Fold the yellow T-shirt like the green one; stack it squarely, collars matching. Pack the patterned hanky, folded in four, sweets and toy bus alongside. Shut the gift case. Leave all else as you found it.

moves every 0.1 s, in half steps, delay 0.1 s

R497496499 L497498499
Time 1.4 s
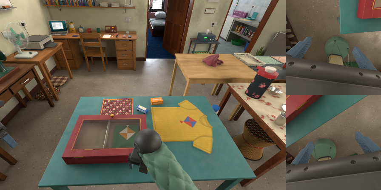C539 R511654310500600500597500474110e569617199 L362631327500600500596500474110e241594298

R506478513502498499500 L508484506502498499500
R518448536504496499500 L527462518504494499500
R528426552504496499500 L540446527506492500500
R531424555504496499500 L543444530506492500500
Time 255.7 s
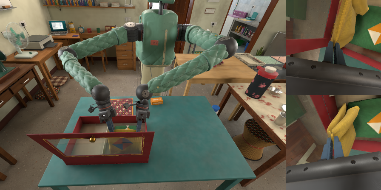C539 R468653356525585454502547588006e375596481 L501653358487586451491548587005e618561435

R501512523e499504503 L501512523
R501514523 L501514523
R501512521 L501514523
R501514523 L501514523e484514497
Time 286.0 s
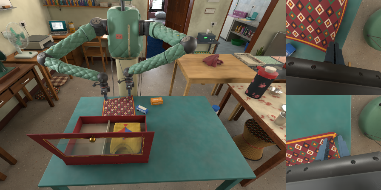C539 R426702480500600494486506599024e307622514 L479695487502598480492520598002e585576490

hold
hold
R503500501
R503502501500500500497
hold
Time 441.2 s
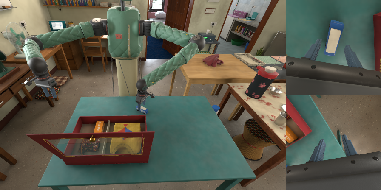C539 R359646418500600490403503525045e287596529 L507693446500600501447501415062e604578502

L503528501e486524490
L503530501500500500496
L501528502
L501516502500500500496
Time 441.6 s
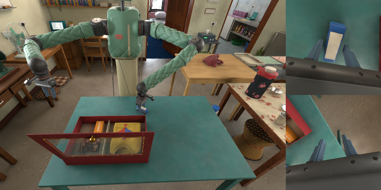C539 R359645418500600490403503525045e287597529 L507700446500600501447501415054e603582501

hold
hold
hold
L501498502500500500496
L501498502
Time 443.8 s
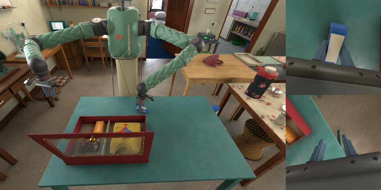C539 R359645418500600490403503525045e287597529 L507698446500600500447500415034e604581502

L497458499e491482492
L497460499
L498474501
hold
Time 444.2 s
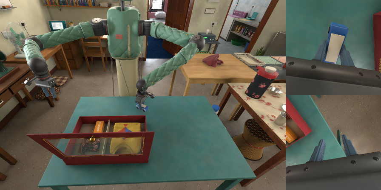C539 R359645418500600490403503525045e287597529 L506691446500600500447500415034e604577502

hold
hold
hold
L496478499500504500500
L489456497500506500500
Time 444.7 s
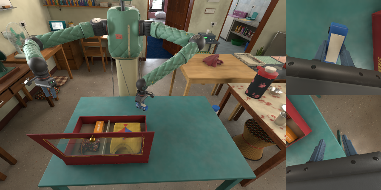C539 R359645418500600490403503525045e287597529 L506689445500600500446500416034e604576502

L484444497500506500500
L482448495500506500500
L473454488500510500500e467482477
L462460479500514500500
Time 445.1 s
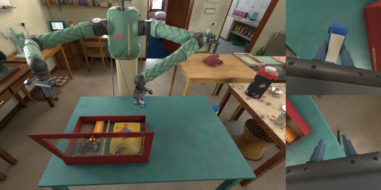C539 R359645418500600490403503525045e287597529 L502680444500600500443500418034e603573502

L456464476500514500500
L455470477500514500500
L450474474500516500500
L446488476500516500500e439508463
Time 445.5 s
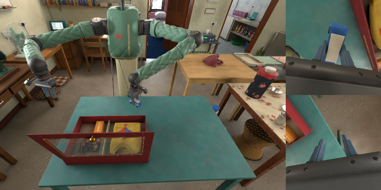C539 R359646418500600490403503525045e287596529 L491673438500600500433500426034e594569495

L443494474498516501500e435510462
L441494475498516501500e436514464
L443494474498516501500e436516466
L443496474500518500500e434518467
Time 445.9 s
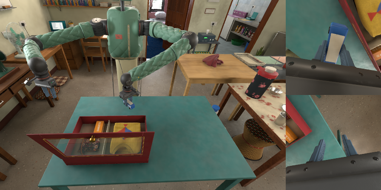C539 R359645418500600490403503525045e287597529 L481672433500600500426500433034e585569490

L443496474500518500500e431514468
Re508502487 L443494474498516501500
L443496474498516501500
L443492474498516501500
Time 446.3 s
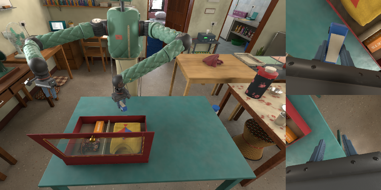C539 R359646418500600490403503525045e287597529 L468672427500600500418500442034e574570485

L444496476500516500500
L443494472500516500500
L443496472500518500500
L442498471498520501500e424522479
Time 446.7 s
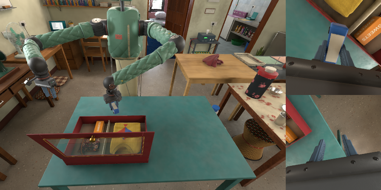C539 R359645418500600490403503525045e287596529 L456672420501600500412501452034e562572480

L441496469498520501500
L441496469498518501500
L439498469500518500500
L441498469498518501500
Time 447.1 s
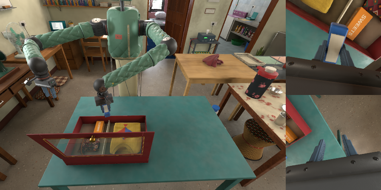C539 R359645418500600490403503525045e287596529 L443672413500600500406500465034e549575476

L441498469498520501500e414524488
L442496471498520501500
L439494469500520500500
L442498471500518500500
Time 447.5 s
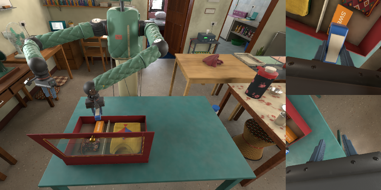C539 R359645418500600490403503525045e287596529 L429672405500600500402500480034e531579474

L445502472498516501500
L452504476498512501500e414536501
L452506476498512501500e409532505
L456506476498510501500
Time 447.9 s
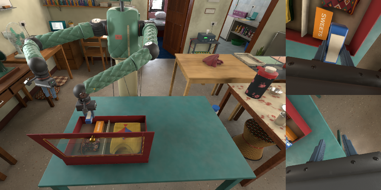C539 R359646418500600490403503525045e287596529 L419674400500600500401500489034e520583474

L467510483498508501500
L483516493
L490514495501502502500
L494512494500502500500
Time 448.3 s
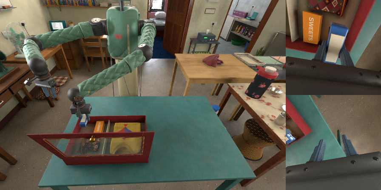C539 R359646418500600490403503525045e287595529 L413677396500600499400500494034e510586474

L497508497500502500500
hold
L501496504
hold
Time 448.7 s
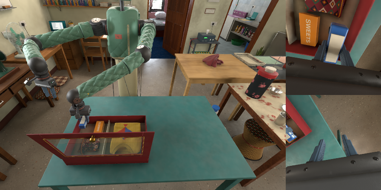C539 R359645418500600490403503525045e287595529 L412679395500600500400500495034e507588475

hold
hold
L503512503
L503530503
L503540503
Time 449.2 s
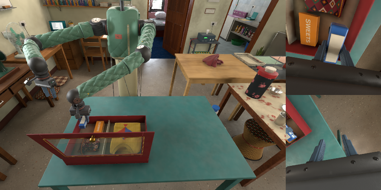C539 R359645418500600490403503525045e287595529 L412680395500600500400500495034e507589475

L503538501e459540509
L503538503e459538509
L505536503
L505538503
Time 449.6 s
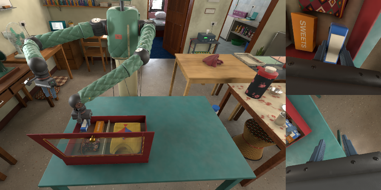C539 R359646418500600490403503525045e287596529 L412689395500600500400500495034e505594475

L505536503
L503526503
L503512503
L501506502
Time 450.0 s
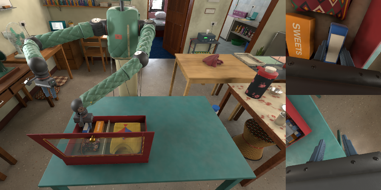C539 R359645418500600490403503525045e287596529 L413697395500600500400500495034e503600476

L501506504
L501506504
L503504503
L501502504
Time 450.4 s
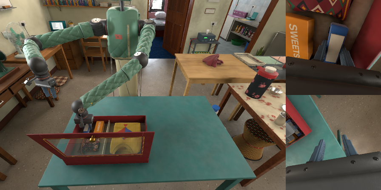C539 R359645418500600490403503525045e287596529 L413699395500600500400500495034e503601477

hold
hold
L503498501500500500511
hold
hold
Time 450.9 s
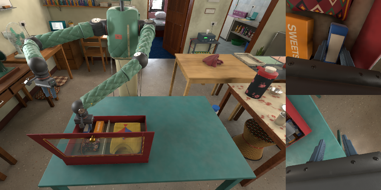C539 R359645418500600490403503525045e287596529 L413699395500600500400500495034e502602477

hold
hold
hold
L501476504
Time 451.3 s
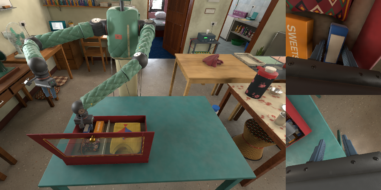C539 R359646418500600490403503525045e287596529 L413700395500600500400500495045e502602477

L501456504e480490502
L503446503500498500500e484482501
L504446505e485486501
L504440505e490484501
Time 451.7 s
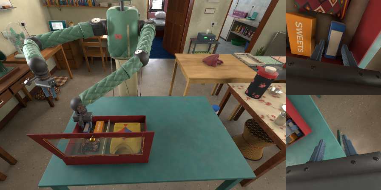C539 R359645418500600490403503525045e287595529 L413692395500600500400500495045e504597476

L506432504e494478500
L506426506e498476501
L510428511e499476498
L530436526500500500500e528474495
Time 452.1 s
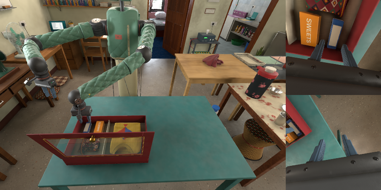C539 R359645418500600490403503525045e287596529 L414677397500600500400500494045e510586474

L549448541e558474496
Re509508489 L562452549e571472498
L561452552e567472499
Re509508489 L561456552e564474502
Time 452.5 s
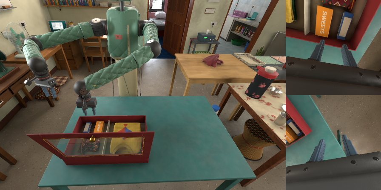C539 R359645418500600490403503525045e287596529 L423668404500600499400500495045e523579473

L561456552e563476505
L566470554e566482508
L572482560
L578492565
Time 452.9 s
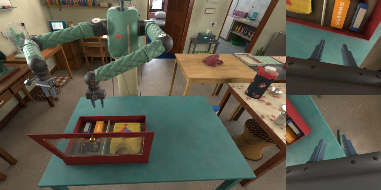C539 R359646418500600490403503525045e287596529 L436661415500600499400500494045e541570475

L581490566
L579492567e576492519
L579490567e575490522
L578490565e573492524
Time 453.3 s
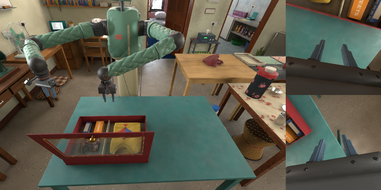C539 R359645418500600490403503525045e287596529 L453659430500600499400500494045e564565481

L578492565e572498527
L576492564e568496528
L578492565e574498533
L578490565e573496535
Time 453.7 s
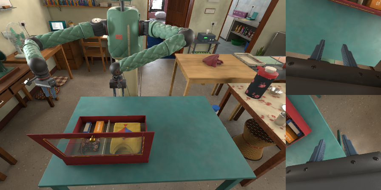C539 R359645418500600490403503525045e287596529 L467658442500600500400500495045e577563487

L578490565e571498538
L578490565e566498540
L578492565e571500544
L576490564e570500547
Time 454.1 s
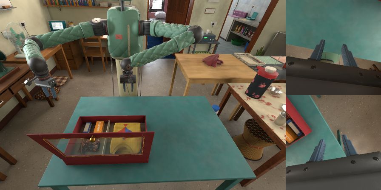C539 R359646418500600490403503525045e287596529 L485656457500600499400500495045e598561499

L576490564e569502549
L579492567e566502554
L578492565e567500558
L576492566e569504562
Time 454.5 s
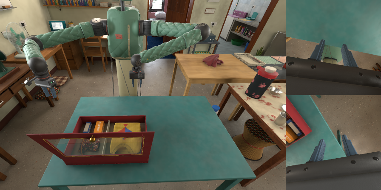C539 R359646418500600490403503525045e287597529 L500655470500600500400500495045e613560512

L577490563e568504566
L578492565e565508569
L578492565e565508576
L576490566e562508579
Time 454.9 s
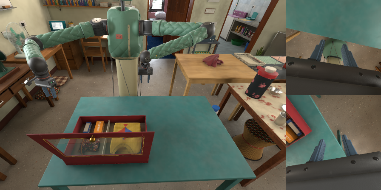C539 R359645418500600490403503525045e287596529 L516653484500600500400500495045e628560529

L572492560
L546494538
L518498515
hold
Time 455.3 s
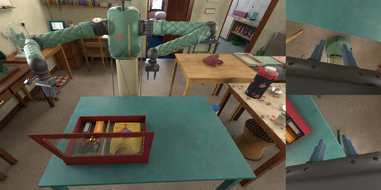C539 R359645418500600490403503525045e287596529 L526653492500600500400500495045e637562541

hold
hold
L501496504
hold
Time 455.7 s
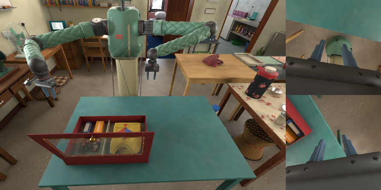C539 R359646418500600490403503525045e287596529 L525653492500600500400500494045e636562541

L502496506
hold
hold
hold
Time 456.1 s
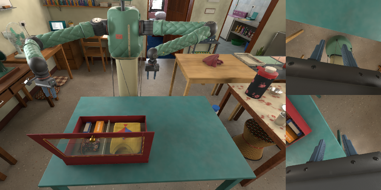C539 R359645418500600490403503525045e287596529 L525652492500600500400500494045e637562541

L503498501 B501500500
B505500500
B510500500
B515500500
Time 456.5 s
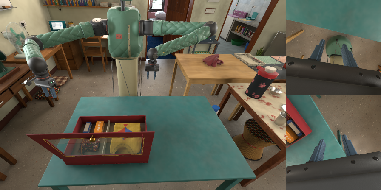C539 R359645417500600490403503525045e287596527 L525652491500600500400500494045e637562539

B521500499
B525500499
B528500500
B532500500
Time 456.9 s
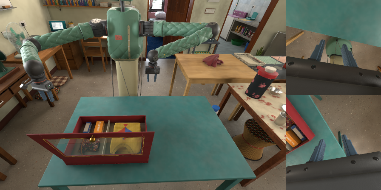C539 R359646408500600490403503525045e288597520 L526653482500600500400500495045e637562532

B534500499
B535500499
B535500500
B535500500
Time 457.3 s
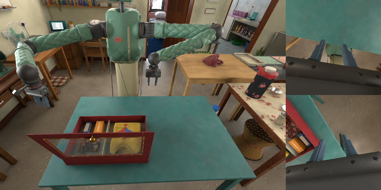C539 R360646392500600490403503525045e288596503 L526653466500600500400500495045e638562515

B534500499
L501498502 B531500499
B528500500
B524500500
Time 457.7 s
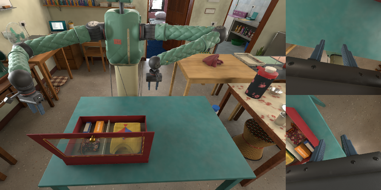C539 R360645379500600490403503525045e289596490 L527652453500600500400500495045e638562501

B519500500
B515500500
B509500500
hold
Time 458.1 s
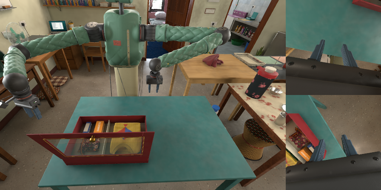C539 R360645373500600490403503525045e289596484 L527652446500600500400500495045e639562495

hold
R507496502500500500495
R536504495501496502500
R567512486503490503490
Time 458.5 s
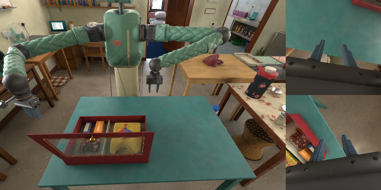C539 R363646373500600490403503524040e290597482 L527652447500600500400500495045e639562495

R584516481503488503500
R589514482501488504495
R587512484501490504500
R586510487501490504495
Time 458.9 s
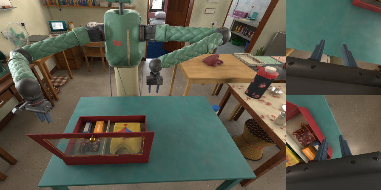C539 R378649369499600492401500517030e297600474 L527653446500600500400500495045e639562494

R584512487503488503500
R584514485503488503495
R583514483501490504500
R583516483501490504495
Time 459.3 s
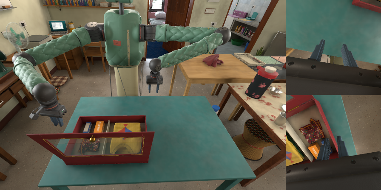C539 R398653366496600494400497508020e311603459 L527652446500600500400500495045e639562495

R573524485503490503500
R565536485503492503495
R556542486504494505500
R556542484503494503500
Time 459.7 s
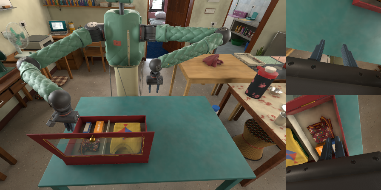C539 R412660362493600496400493502010e323607451 L527653446500600500400500495045e639562495

R557540481503492503500
R558542483503492503490
R556540484503494503500
R552542485503494503500
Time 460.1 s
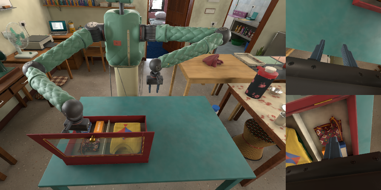C539 R423668359491600499400491497000e332610445 L528653446500600500400500495045e639562495

R533552491
R510562499
R496566501
R496566501
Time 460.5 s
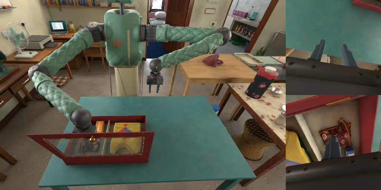C539 R429682357490599500401490495000e340616442 L528653446500600500400500495045e639562495

R499568503
R499566503
R499540503
hold
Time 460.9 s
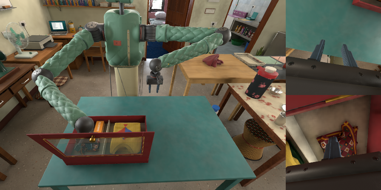C539 R429694357490599500401490495000e342620443 L528653446500600500400500495045e639562495

hold
hold
hold
hold
R497498499
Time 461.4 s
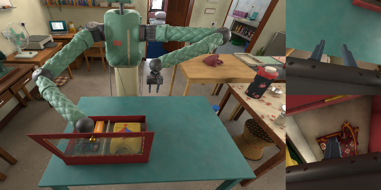C539 R429695357490599500401490495000e342621443 L528652446500600500400500495045e639562495

hold
hold
hold
R497504503
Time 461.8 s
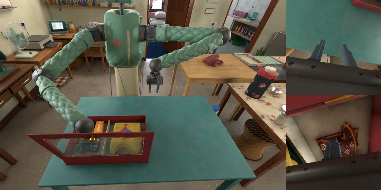C539 R429695356490599500401490495000e342621443 L528653446500600500400500495045e639562495

R497510503
R497514503
R498512501
R498512501
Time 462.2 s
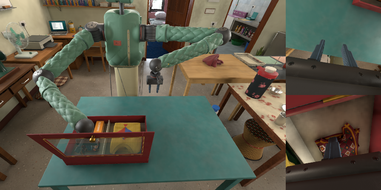C539 R428698357490599500401490495000e343622443 L528653446500600500400500495045e639562495

R499512503
R497512503
R497512503500500500510
R494506502500500500507
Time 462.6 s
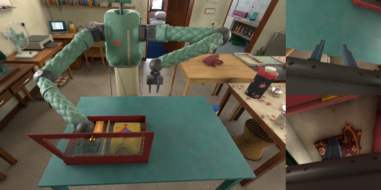C539 R428700357490599500401490495000e343623443 L528653446500600500400500495045e639562495

R494500502499500498510
R492496501
R492498502500500500505
R492498501
